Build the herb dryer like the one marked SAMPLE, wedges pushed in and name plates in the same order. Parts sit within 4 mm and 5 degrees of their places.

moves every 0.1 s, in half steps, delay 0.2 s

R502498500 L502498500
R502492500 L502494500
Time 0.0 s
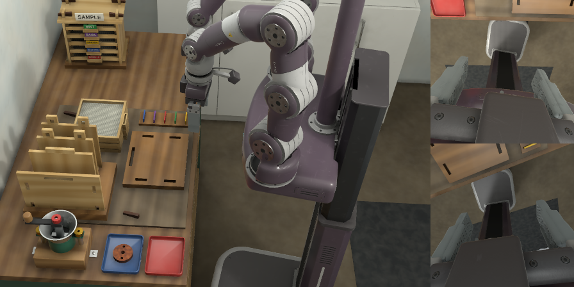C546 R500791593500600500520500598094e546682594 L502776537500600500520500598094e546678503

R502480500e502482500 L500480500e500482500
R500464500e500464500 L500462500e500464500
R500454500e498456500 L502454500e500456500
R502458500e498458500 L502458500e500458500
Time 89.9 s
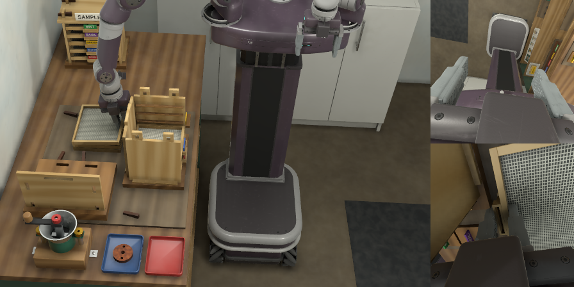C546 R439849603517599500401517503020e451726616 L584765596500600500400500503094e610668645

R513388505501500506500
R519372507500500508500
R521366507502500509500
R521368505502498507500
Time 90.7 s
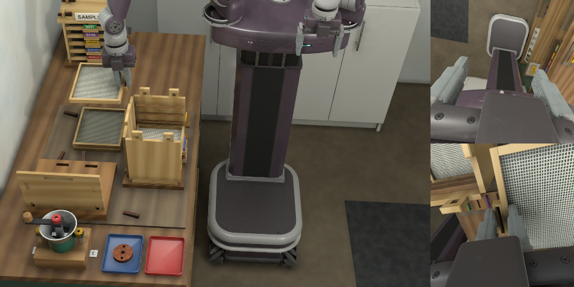C546 R445803605506600499400506503020e475686624 L584765596500600500400500503094e610668645

R592488417
R609498415
R620500422498500500500
R630498439e563488462 Le500502500
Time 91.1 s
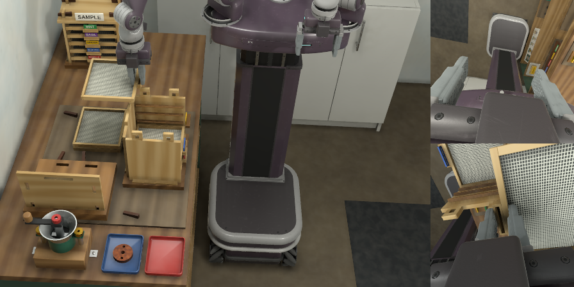C546 R461798591505600501400505503020e487683617 L584765596500600500400500503094e610668645

R636498455
R641498468
R644498475
R643498479
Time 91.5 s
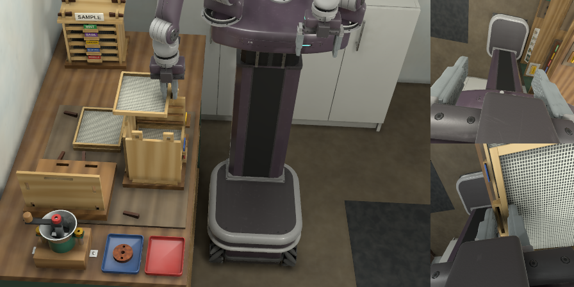C546 R487798579504600500400504503020e501680611 L584765596500600500400500503094e610668645

R643500479
R632502481
R620508482
R587530488
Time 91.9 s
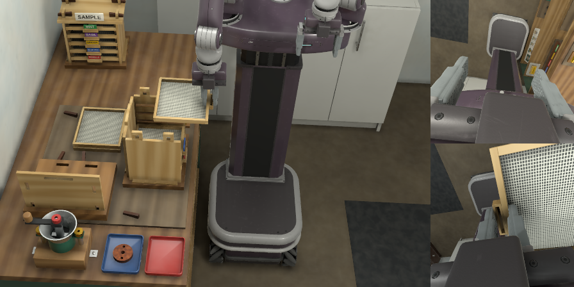C546 R517798574504600500400504503020e517680608 L584765596500600500400500503094e610668645

R555556493
R524590495
R504612499
R496618501
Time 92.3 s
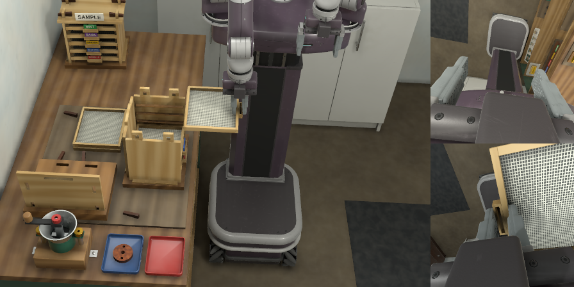C546 R533806572505600500400505503020e525689599 L584765596500600500400500503094e610668645

R495606503
R495580503
R497552503
R499524504
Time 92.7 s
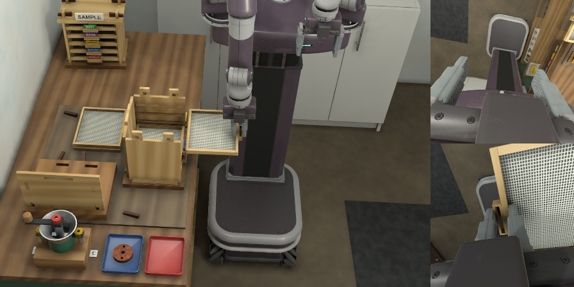C546 R532830571506600501400506503020e526707588 L584765595500600500400500503094e610668645

R499508504
hold
hold
hold
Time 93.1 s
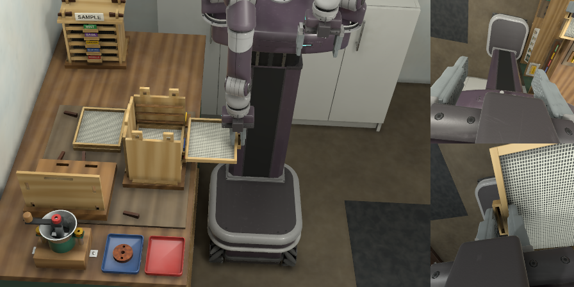C546 R532835571506600500400506503020e526710587 L584765596500600500400500503094e610668645

hold
R497498503
R493496504
R490496506
R488496505
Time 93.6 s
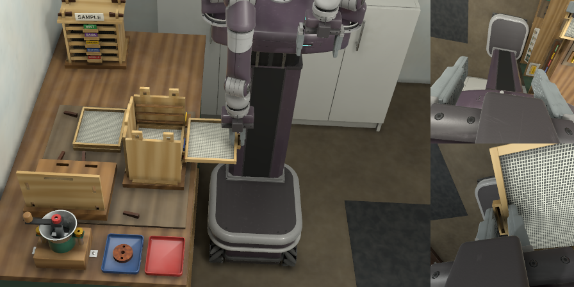C546 R531835571506600500400506503020e526710588 L584765596500600500400500503094e610668645

R489496503
R489498503
R489498503
R489498502
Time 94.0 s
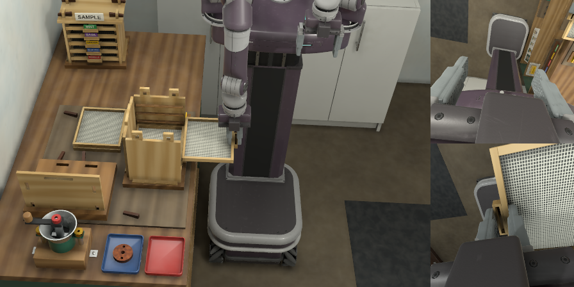C546 R529834572506600500400506503020e524709588 L584765596500600500400500503094e610668645

R491498504
R491498504
hold
hold
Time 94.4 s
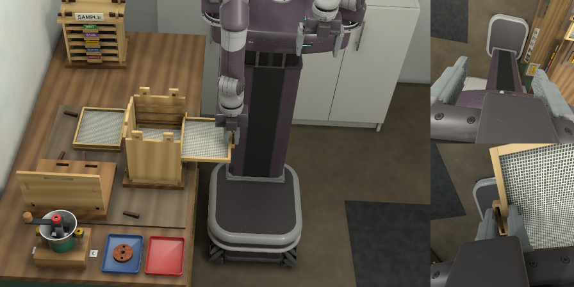C546 R527834572506600500400506503020e522709588 L584765596500600500400500503094e610668645

hold
R479500503 Le504512507
R456500504
R437500505
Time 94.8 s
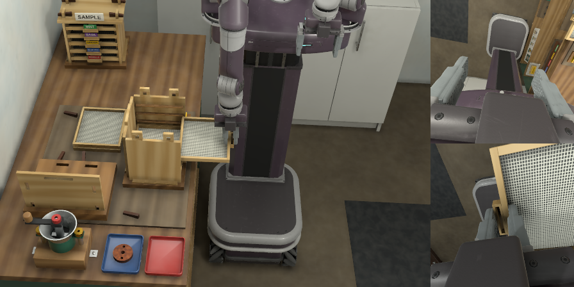C546 R525834572506600500400506503020e521709588 L584765596500600500400500503094e610669646

R425500504500500502500
R420504505
R420502505
R422502506
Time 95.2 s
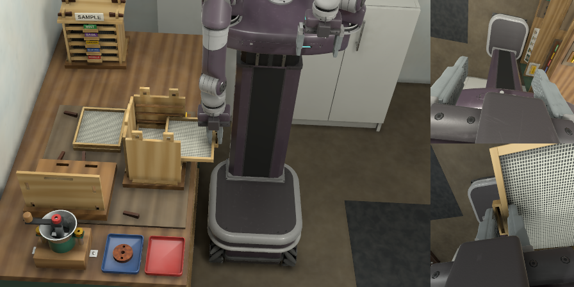C546 R510835572506600500400506503020e509710590 L584765596500600500400500503094e611669646

R427502505
R441502506
R455502506
R468502503
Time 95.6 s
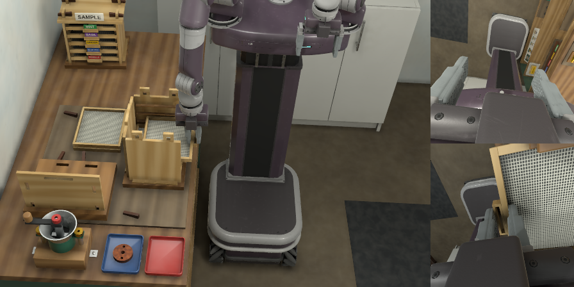C546 R495835573506600500400506503020e498711591 L584765596500600500400500503094e611669646

R477504503
hold
R498500501500500500513
hold
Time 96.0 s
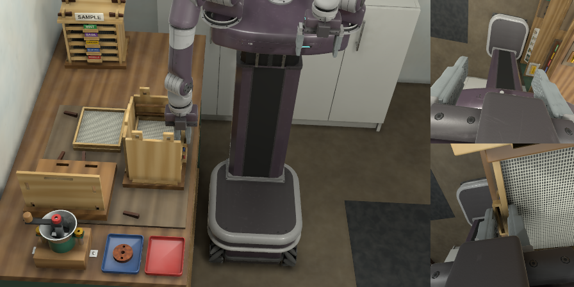C546 R490836573505600500400505503020e494712591 L584765596500600500400500503094e611669646

hold
hold
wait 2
R501480502
R503462503
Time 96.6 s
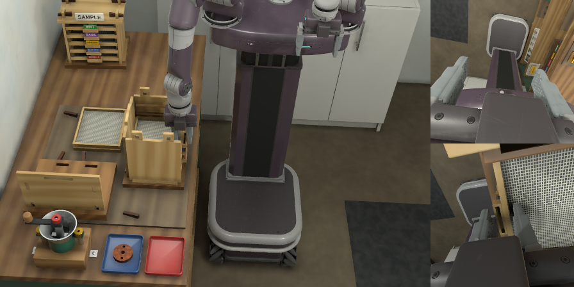C546 R490836573506600500400506503033e494712591 L584765596500600500400500503094e610669646

R515456506503500503500
R530462511509500504500
R557476518516500504500
R578492525521500505488
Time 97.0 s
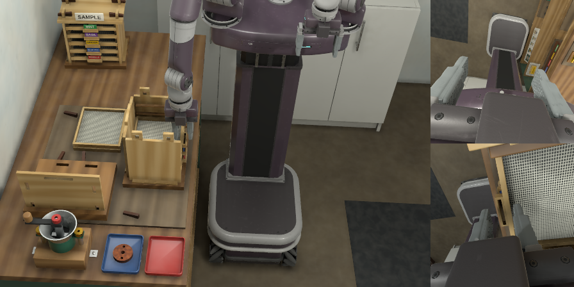C546 R492829573504600502400504503033e498705593 L584765596500600500400500503094e610669646

R573510538521500507500
R555528554515498506500
R533550570508498502500
R513564581
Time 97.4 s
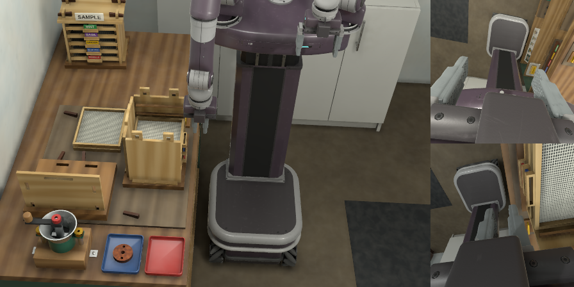C546 R506829580500599515400499503021e509706589 L584765596500600500400500503094e610669646

R505566592
R504558596
R500540603
R493522605
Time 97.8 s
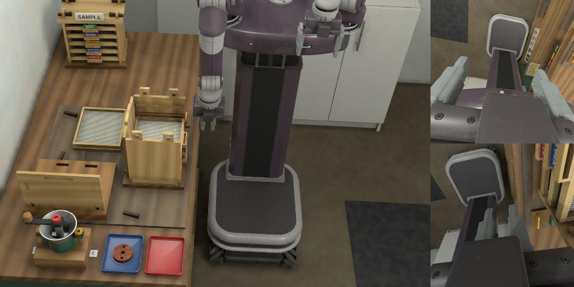C546 R509842597499598517400499502021e509718591 L584765596500600500400500503094e610669646

R479510596
R463504575
R439496541
R423492512e434494517
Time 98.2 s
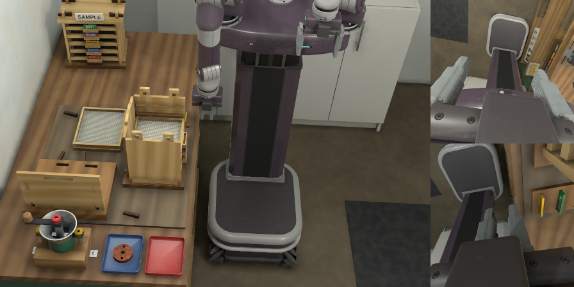C546 R506847616500599516400500502021e505721610 L584765596500600500400500503094e610669646

R432492500
R453496497
R478498499
R493496502
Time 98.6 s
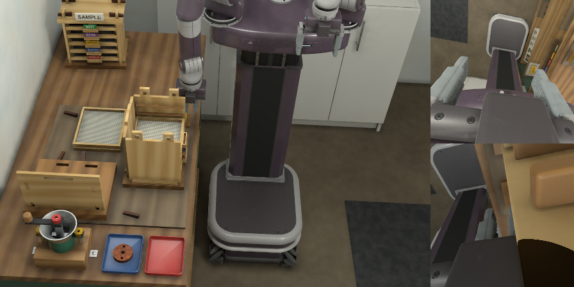C546 R492846618501599516400500503021e493720612 L584765596500600500400500503094e610669646

hold
hold
R501516502
R503532505502502500500
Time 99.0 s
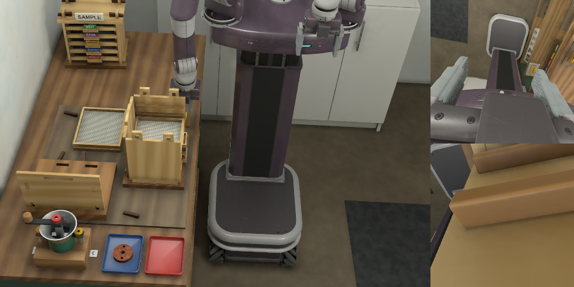C546 R490846619500599517400499502021e493720612 L584765596500600500400500503094e610669646

R502540507
R502538509
R502532507e496532501
R501524506500500500500
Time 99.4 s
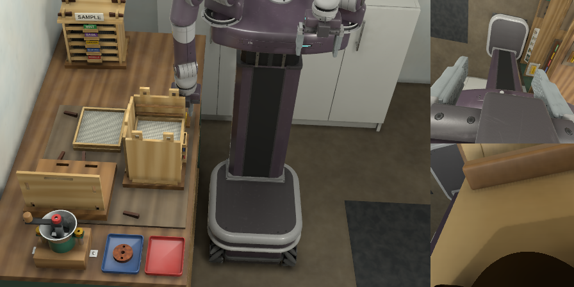C546 R490853620500598518400499503021e492728613 L584765596500600500400500503094e610669646

R501520504
R501518504
hold
hold
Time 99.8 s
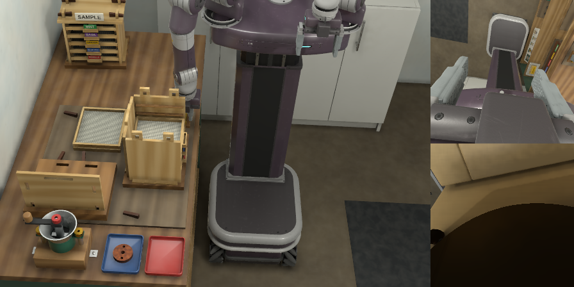C546 R490858621500598518400500503021e492733612 L584765596500600500400500503094e610669646

R500498500
R502500500500500500480
hold
R500500500
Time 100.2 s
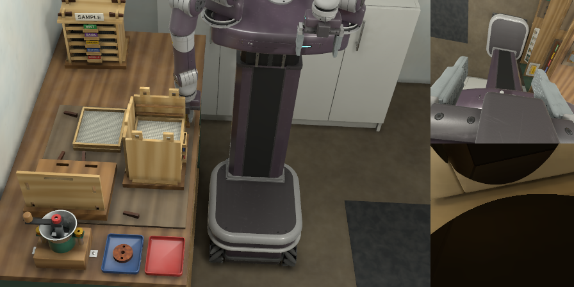C546 R490859621500598518400500503021e492734612 L584765596500600500400500503094e610669646

hold
hold
hold
R502480500e497482495 Le500502500
R504462501e498462493 Le500504500
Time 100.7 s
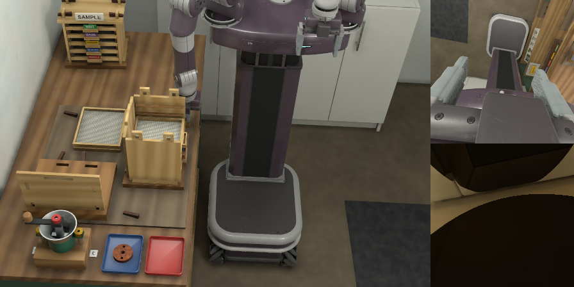C546 R490860621500598518400500503003e492734612 L584765596500600500400500503094e610669646

R516454502
R535458500
R563468497
R583478489
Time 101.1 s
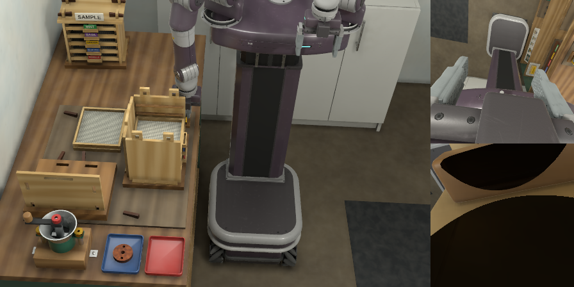C546 R492852621500598518400499503003e494725611 L584765596500600500400500503094e611670646

R575482469
R555482443
R528478416500500500500
R506470399501500504500
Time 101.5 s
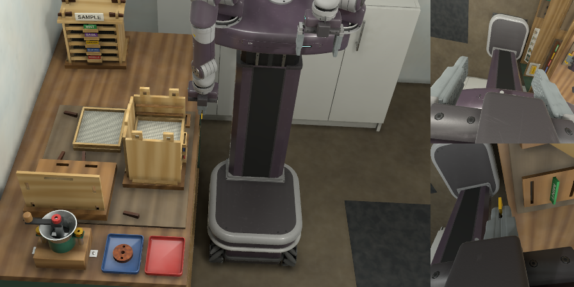C546 R507847616499598518400498503003e508721602 L584765596500600500400500503094e611670646

R492458397503500511500
R487448402505500520500
R483438409506502528500
R481434417507502531500
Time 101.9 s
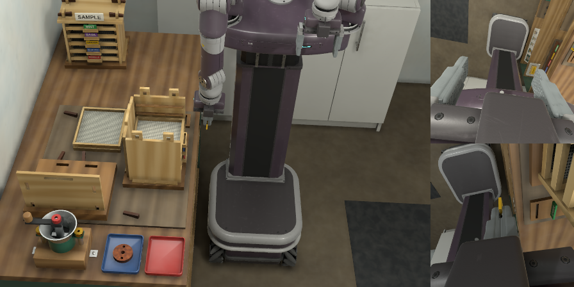C546 R507840596493598520400493503003e512713585 L584765595500600500400500503094e611670646

R474444428506500526500
R469462443505500520500
R458486461503500513500
R452502476502500509500
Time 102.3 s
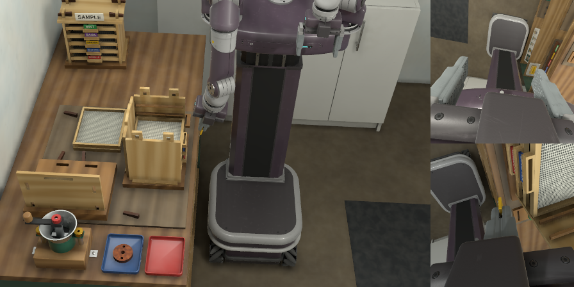C546 R503828579475594524404474503003e517708584 L584765596500600500400500503094e611670646

R456512487
R465512493
R480506499
hold
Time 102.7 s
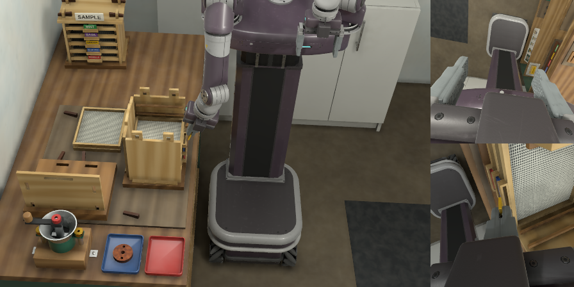C546 R493829574471592526405469502003e512711582 L584765595500600500400500503094e611670646

hold
hold
hold
hold
